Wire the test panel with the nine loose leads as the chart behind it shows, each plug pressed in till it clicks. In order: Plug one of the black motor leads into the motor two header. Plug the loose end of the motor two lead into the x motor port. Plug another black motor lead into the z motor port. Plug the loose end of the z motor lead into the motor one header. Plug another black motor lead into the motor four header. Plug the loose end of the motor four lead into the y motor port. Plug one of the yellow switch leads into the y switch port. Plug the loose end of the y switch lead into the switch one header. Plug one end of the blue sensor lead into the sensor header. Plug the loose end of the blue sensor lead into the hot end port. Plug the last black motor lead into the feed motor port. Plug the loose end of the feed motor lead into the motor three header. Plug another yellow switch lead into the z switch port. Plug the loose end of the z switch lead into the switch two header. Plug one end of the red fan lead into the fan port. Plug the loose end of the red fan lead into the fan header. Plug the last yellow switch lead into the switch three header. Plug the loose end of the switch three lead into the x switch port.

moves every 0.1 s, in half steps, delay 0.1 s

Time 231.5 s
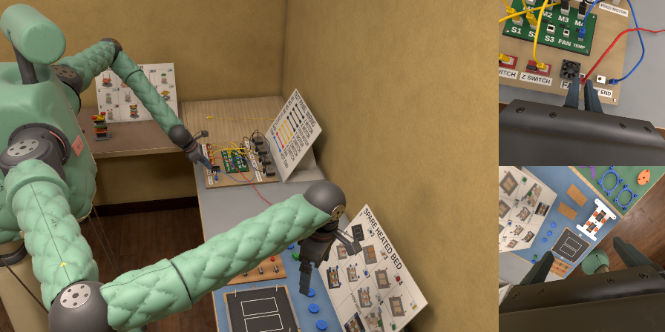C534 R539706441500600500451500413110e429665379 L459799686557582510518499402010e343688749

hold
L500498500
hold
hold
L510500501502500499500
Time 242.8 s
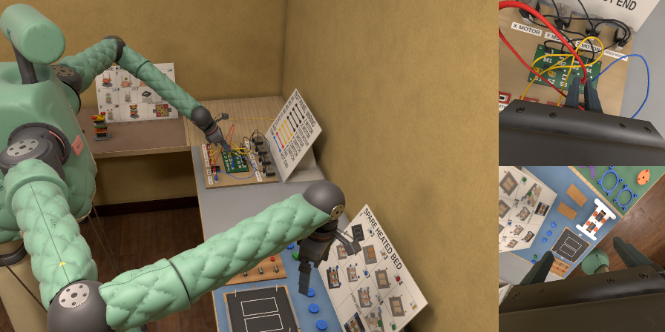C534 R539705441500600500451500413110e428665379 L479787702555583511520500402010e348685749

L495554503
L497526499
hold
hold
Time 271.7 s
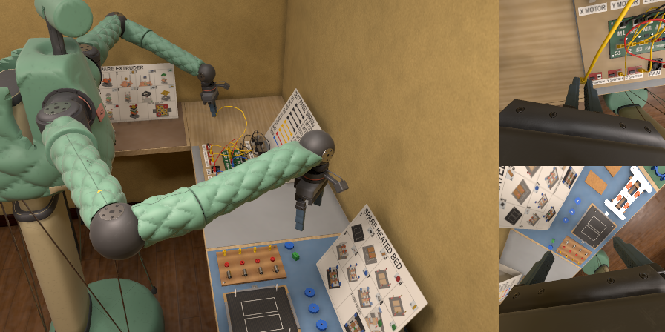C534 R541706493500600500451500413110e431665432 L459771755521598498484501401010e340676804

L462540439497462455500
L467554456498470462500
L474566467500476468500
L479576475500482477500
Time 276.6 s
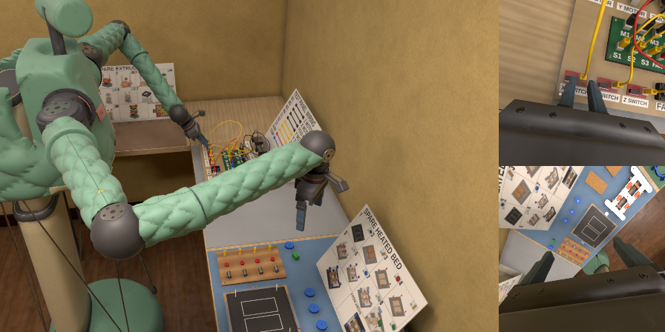C534 R542706493500600500451500413110e431665432 L450802741556582510518500402021e340685803

L479398503499500510500
L478382506496500521500
L480378509495500531500
L479390512493500536500
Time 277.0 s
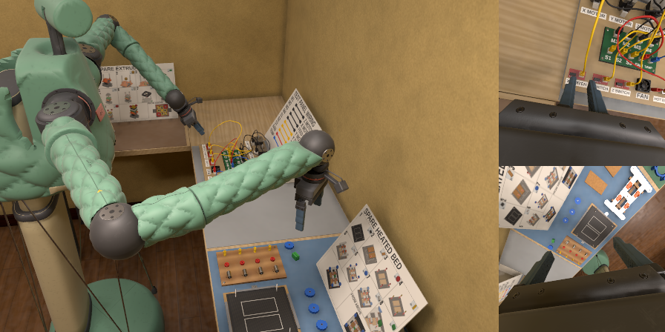C534 R541706493500600500451500413110e431665432 L445782741551586510518500402021e327678803

L480392514493500539500
L482396513492500537518
L484406512494500529500
L486428508496500521500
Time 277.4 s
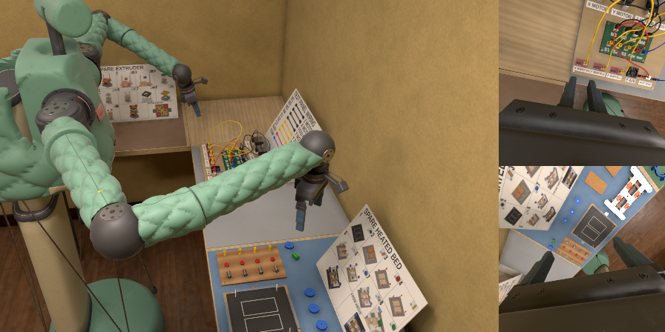C534 R541706493500600500451500413110e431665432 L442760744527596505518500402021e321673803

L490456506
L495480503500500504500
hold
hold
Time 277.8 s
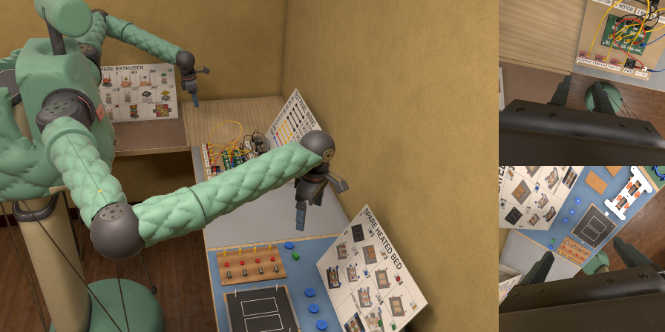C534 R541706493500600500451500413110e431665432 L440750745518598503518500402039e320672803

hold
hold
hold
hold
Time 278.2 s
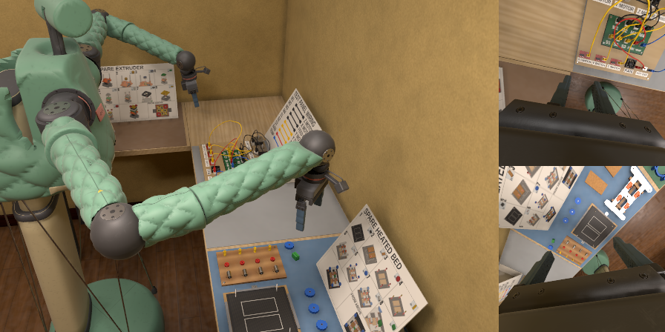C534 R541706493500600500451500413110e431665432 L440750745517598503518500402039e321672803

hold
hold
hold
hold
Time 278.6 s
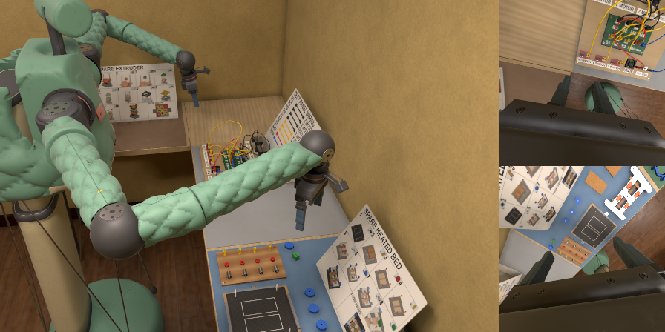C534 R541706493500600500451500413110e431665432 L440750745517598503518500402039e321672803

hold
hold
hold
hold
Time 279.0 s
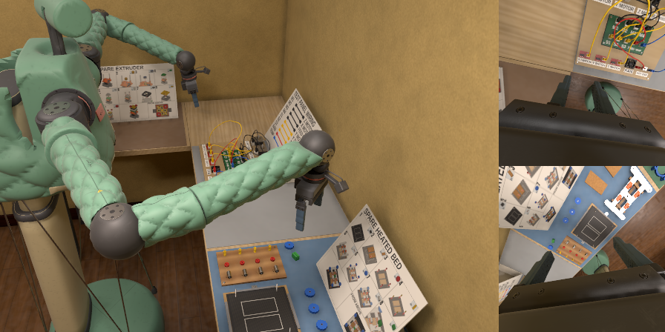C534 R541706493500600500451500413110e431665432 L440750745517598503518500402039e321672803

done
